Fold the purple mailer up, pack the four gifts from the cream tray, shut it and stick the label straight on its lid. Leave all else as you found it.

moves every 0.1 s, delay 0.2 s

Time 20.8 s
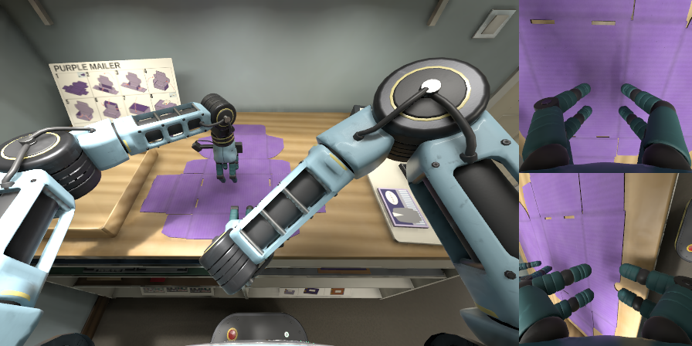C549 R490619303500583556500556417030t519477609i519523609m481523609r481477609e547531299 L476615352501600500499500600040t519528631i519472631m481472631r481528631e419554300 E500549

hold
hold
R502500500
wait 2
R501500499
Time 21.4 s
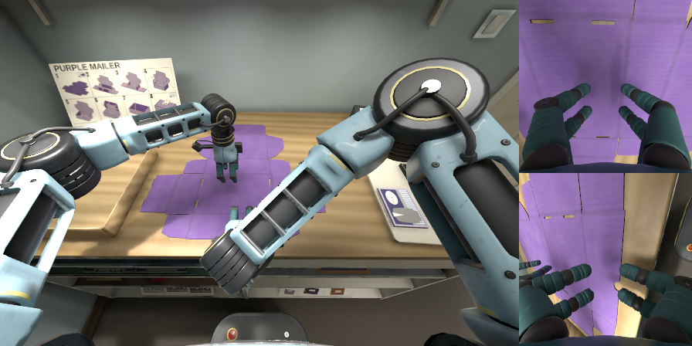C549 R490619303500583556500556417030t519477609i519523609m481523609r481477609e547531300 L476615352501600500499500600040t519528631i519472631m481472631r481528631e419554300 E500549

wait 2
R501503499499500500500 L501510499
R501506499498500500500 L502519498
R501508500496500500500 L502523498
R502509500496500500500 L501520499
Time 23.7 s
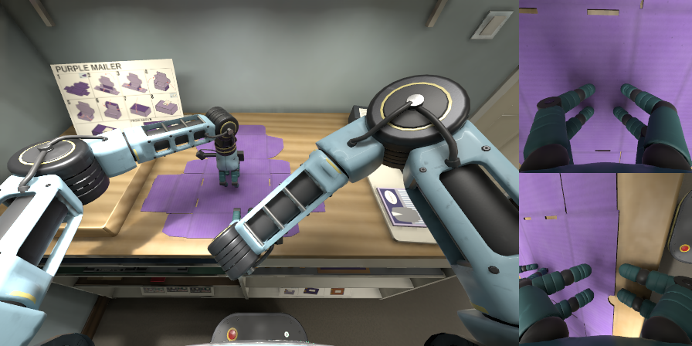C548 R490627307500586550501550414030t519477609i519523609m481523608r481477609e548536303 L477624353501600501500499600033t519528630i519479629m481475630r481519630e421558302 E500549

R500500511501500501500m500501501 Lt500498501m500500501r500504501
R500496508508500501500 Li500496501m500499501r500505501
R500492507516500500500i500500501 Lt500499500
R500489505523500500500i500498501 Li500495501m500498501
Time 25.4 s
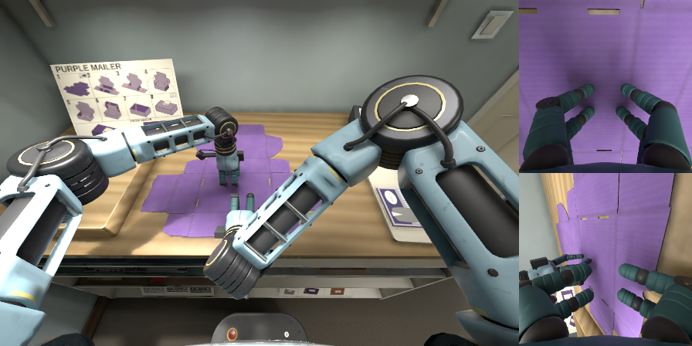C548 R490613314500564577500577436030t519477609i519523609m481523609r481477609e546536302 L477624353501600501499499600033t519528630i519478629m481476629r481524630e420558302 E500549

R501503492491500500500
R500506483483500500500
R500507478478500500500
R500507478477500500500
R500505485483500500500
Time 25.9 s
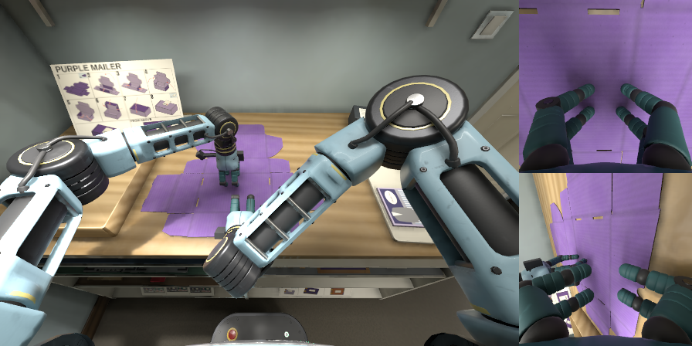C548 R490614311500570571500571430030t519477609i519523609m481523609r481477609e548536302 L477624353501600501499499600033t519528630i519478629m481476629r481524630e420558302 E500549

hold
hold
hold
hold
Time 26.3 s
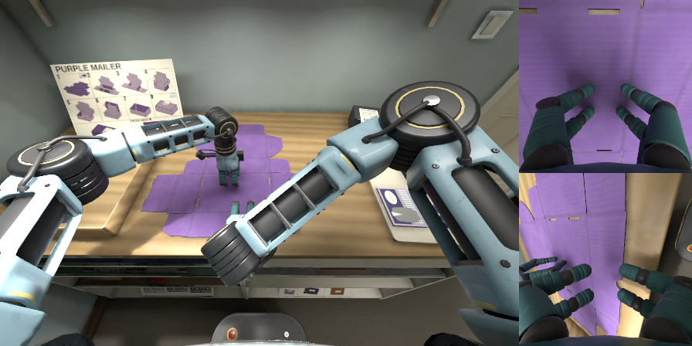C548 R490616305500583555500555417030t519477609i519523609m481523609r481477609e553538304 L477624353501600501499499600033t519528630i519478629m481476629r481524630e420558302 E500549

hold
hold
R500501501
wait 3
R502511502497499500500
R503522504495498500500
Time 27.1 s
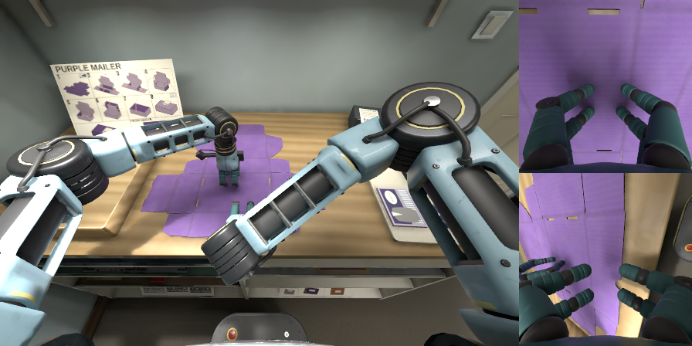C548 R490617305500584555500555416030t519477609i519523609m481523609r481477609e553538304 L477624353501600501499499600033t519528630i519478629m481476629r481524630e420558302 E500549

R503526505495499501500
R502523505
R501515506e498504500
R500507508
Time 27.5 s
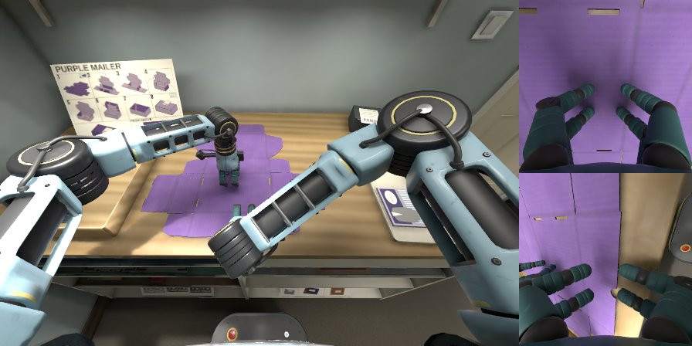C548 R491624307500586551501551414030t519477609i519523609m481523609r481477609e554542304 L477624353501600501499499600033t519528630i519478629m481476629r481524630e420558302 E500549

R500503509
R500501510
R500501510
R500500510501500500500
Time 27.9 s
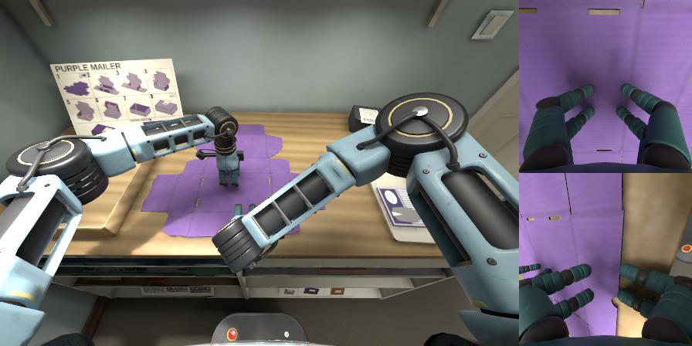C548 R491626309499586550501550414030t519477609i519523609m481523609r481477609e554542304 L477623353501600501499499600033t519528630i519478629m481476629r481524630e420558302 E500549

R500496510507500500500i500499500
R500492509515500500500i500498500
R499489507522500500500i500497499m500497499
R499488507525500500500i500496499m500496499
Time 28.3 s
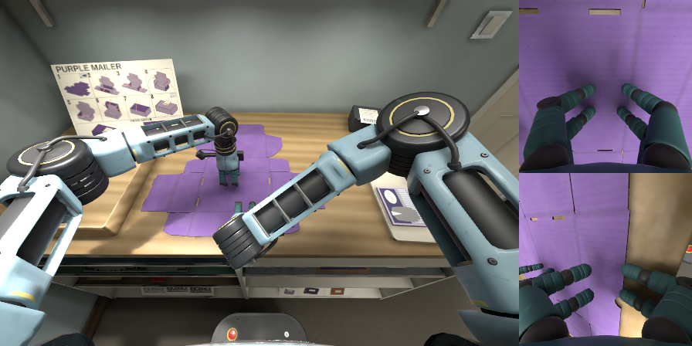C548 R491625311499585553501553415033t519477609i519526610m481526610r481477609e554542305 L476624354501600502499498600034t519529630i519479629m481478629r481525630e420558302 E500549

R499485507524500501500m500496499
R499482510521501501500i500495499m500496499 Li500494502
R499480514512501501500m500495499
R498480518504501500500
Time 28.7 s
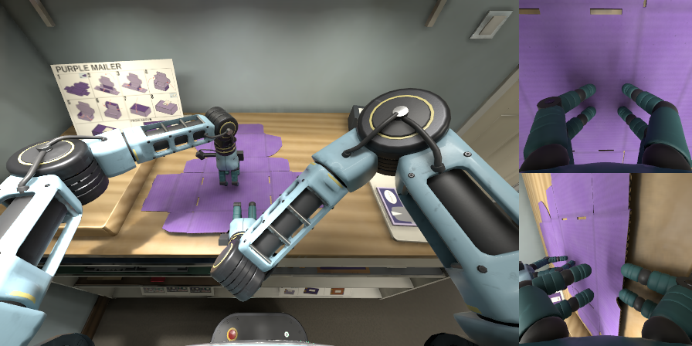C548 R491620311498568573502573432032t519477609i519525609m481525609r481477609e547540304 L476624354501600502499498600033t519529630i519480629m481478629r481526630e420558302 E500549

R498486517499500500500
R499493513i500496501m500496501
hold
R499501507i500499502m500499502
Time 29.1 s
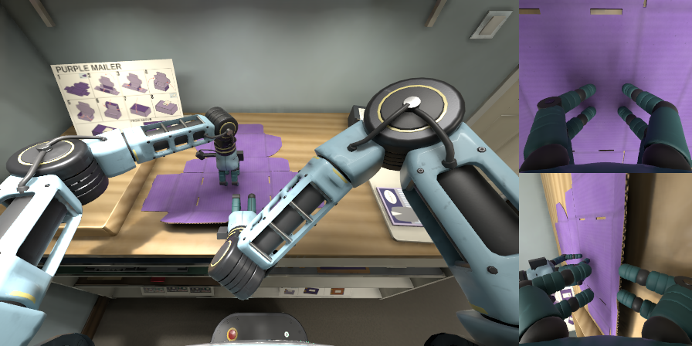C548 R491613315498565576502576436028t519477609i519521607m481521607r481477609e548536303 L476624354501600502499498600033t519529630i519480629m481478629r481526630e420558302 E500549

Rm500501503
Ri500502503m500502503
Ri500503503m500503503
R499500511498501500500i500503504m500503504
R500497519493500500500i500504504m500504504
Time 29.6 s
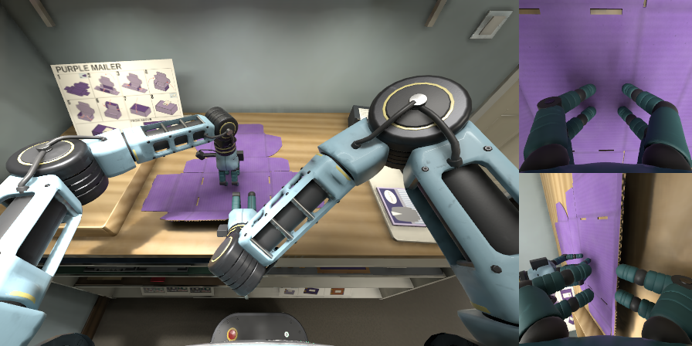C548 R491613315498565576502576435027t519477609i519520607m481520607r481477609e548536303 L476624354501600502499498600033t519529630i519480629m481478629r481526630e420558302 E500549

R501497530487500500500i500504504m500504504
R502501539481500500500i500505504m500505504e532496501
R505506545479500500500i500506505m500506505 Li500494502r500499501
R508505544480500500500m500504504 Lt500496500i500495502m500496501r500498500
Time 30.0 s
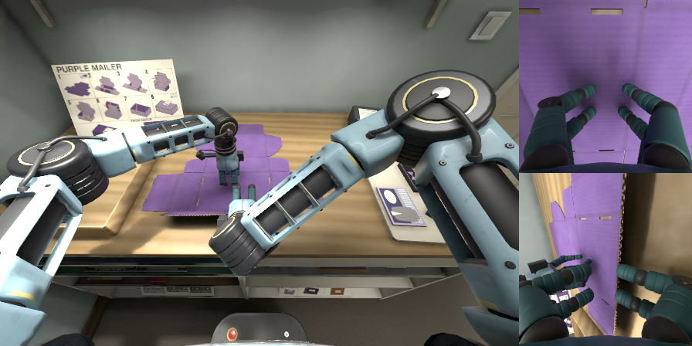C548 R491611319498572569502569428027t519477609i519520607m481520607r481477609e553535304 L477624354501600502499498600034t519530630i519480629m481479629r481527631e420558303 E500549

R511503539483500500500
R512506538486500500500m500500501
R510512536489500500500i500498500m500498499 Li500495502r500500501
R506518534492500501500i500497499m500497498 Lt500498501m500496502
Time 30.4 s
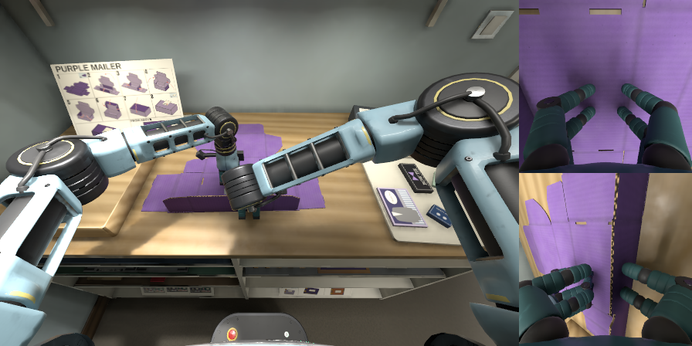C548 R494614333499587550502550413034t519477609i519527612m481527613r481477609e564536303 L477624354501600502499498600034t519529630i519479629m481478629r481526630e420558302 E500549

R503517527495500501500m500496497 Lr500501501
R502512517i500496498m500495497
R501507511500500500500
Ri500496499m500496499 Li500494502
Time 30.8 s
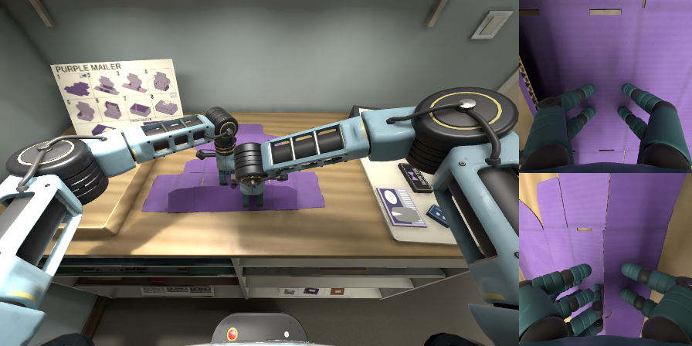C548 R495618341499591542502542409033t519477609i519526610m481526610r481477609e565540305 L476624354501600502499498600034t519529631i519479629m481478629r481526631e420558302 E500549

Ri500495499m500496499 Lr500499500
Rm500496499
R500504506500500500500i500495499m500495499
R500499498497500500500
R501493489494500500500t500505500i500493500m500493500r500505500 L500511499
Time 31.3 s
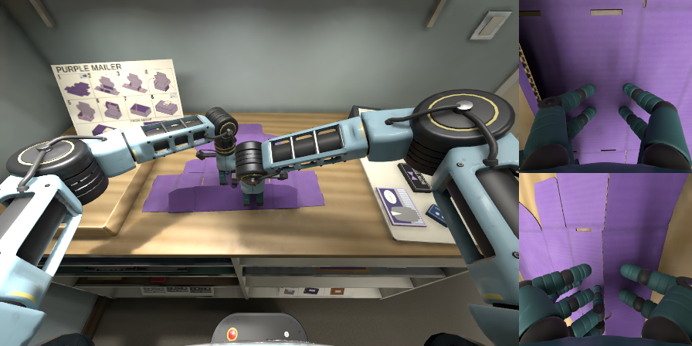C548 R495618342499591542503542409032t519477609i519525609m481524608r481477609e565541305 L476624354501600503499497600035t519531631i519479629m481479629r481528631e420558303 E500549

R500491480492500500500i500495500m500495501 L500504499498500498500
R498492474492500500500t500505500i500495500m500496501 L499494500498499497500
R497496471493500499500t500505500i500495500r500505500e499494499 L499485500499499496500
R495499471493500499500t500505500m500502501r500505500 L498475501499498495500
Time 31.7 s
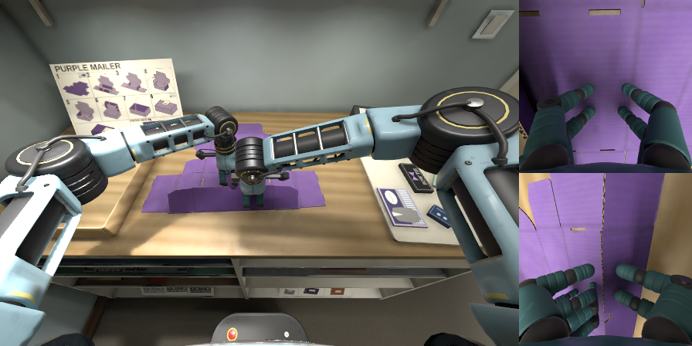C549 R495616335499594535503535406021t519482609i519519609m481518608r481482609e567539303 L477623353502600501498499600035t519529631i519477630m481476631r481527631e420558301 E500549

R494501474494500499500t500505500 L491469502498492493500t499501500i500497500m500497500r500501500
R492502478494500500500t500505500i500502500r500505500 L482468504496484491500m500498500
R491504482495500500500t500505500m500501500r500505500 L470466507494474487500
R490504485495500500500t500505500 L460464509492467483500
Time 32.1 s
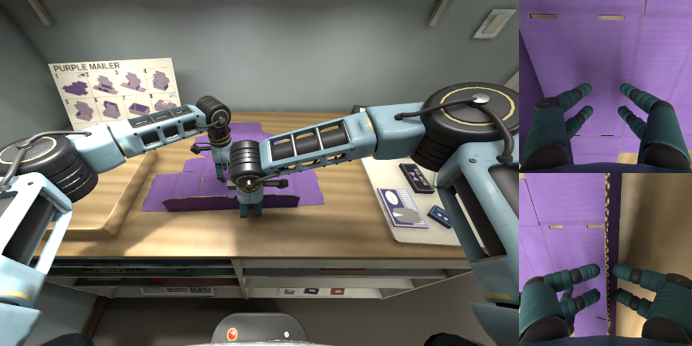C549 R494616327499596529503529404012t519487609i519515609m481519609r481486609e566538302 L475616353508600500493501600038t519528631i519473631m481473631r481527631e417556300 E500549

R490504486495500500500t500505500r500505500 L455462509491462481500
R491503487496500500500t500505500r500505500 L454463510490460480500
R494502490497500500500 L458469512488460480500
Rt500501499i500498499m500498499r500501499 L463477515487461479500
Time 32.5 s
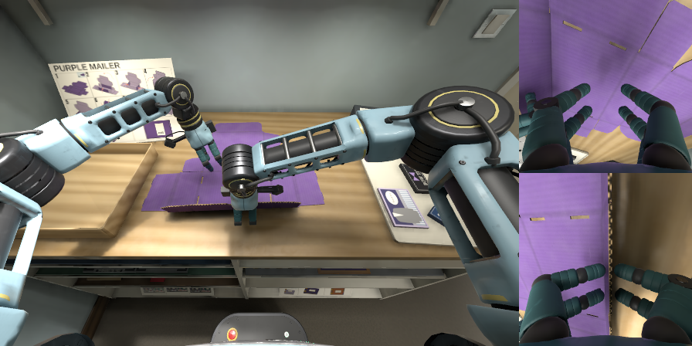C549 R491617322499597523503523403008t519493609i519518609m481520609r481491609e564539303 L462603356527596498457514589040t518528631i519472631m481472631r481528631e407554294 E500549

Rt500504497i500492496m500492496r500505496 L471488519485463477500
Rt500507494i500487492m500486492r500510492 L477498522484464476500
Rt500508493i500485490m500485490r500512490 L482506524482465475500
Ri500488492m500489493r500509493 L485510525482465475500
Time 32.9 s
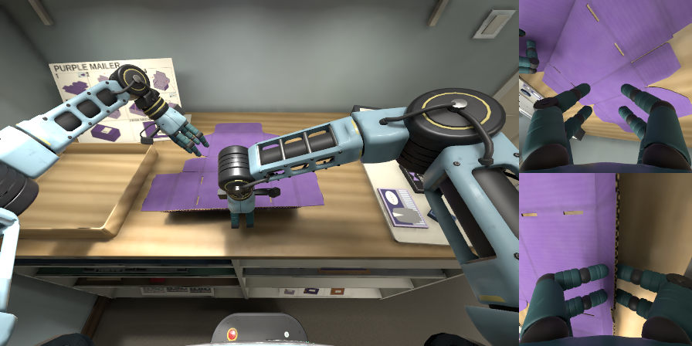C549 R489617320499598521503521402000t519497607i519513606m481514606r481498605e562540303 L450596363554584502428545553040t518528631i519472631m481472631r481528631e399556289 E500549

Rm500491494r500508494 L487512526483466474500
Ri500490493 L488513526483466475500
L489513524484468476500
L491511520486472479500
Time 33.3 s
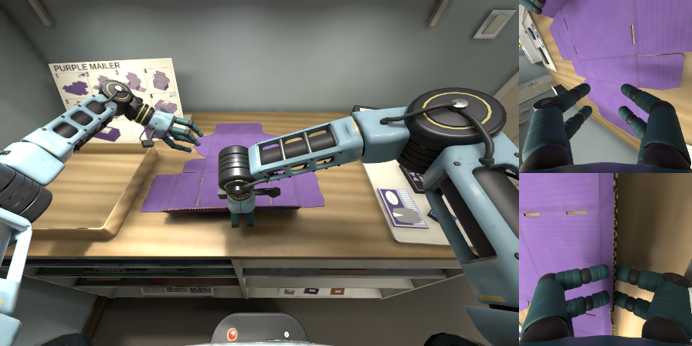C549 R489617320499598521503521402000t519498607i519512606m481512606r481498605e563540303 L446599371573568510431571517040t518528631i519472631m481472631r481528631e400560289 E500549

L494507513491481486500
L498503506496490493500
L500501501499496498500
hold
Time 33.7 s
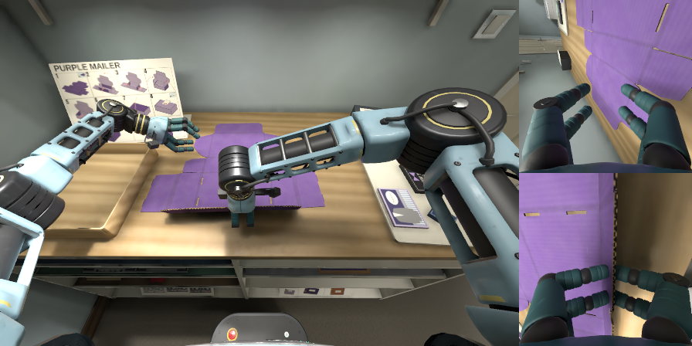C549 R490617320499598521503521402000t519498607i519512606m481512606r481498605e563540303 L443602379582553524449585486040t518528631i519472631m481472631r481528631e401566289 E500549

hold
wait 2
L502499499
L503499498
hold
